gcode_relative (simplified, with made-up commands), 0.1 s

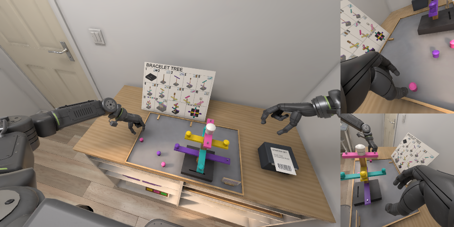R 493 -239 298, -38 32 -87, 65 76 0, 41, tips 12 12 104, 20 66 105, 6 66 105, -8 34 55, -18 33 50. L 493 285 82, -20 -17 -96, -65 76 -1, 18, tips 12 -18 105, 12 -61 105, 6 -36 62, -8 -34 56, -18 -33 50. Base. Camera 131 21 675, 65 17 -74, 26 -97 0

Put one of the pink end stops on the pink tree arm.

T1 G91 G1 X0.0 Y0.0 Z0.0 A0.0 B0.0 C0.0 S41.1
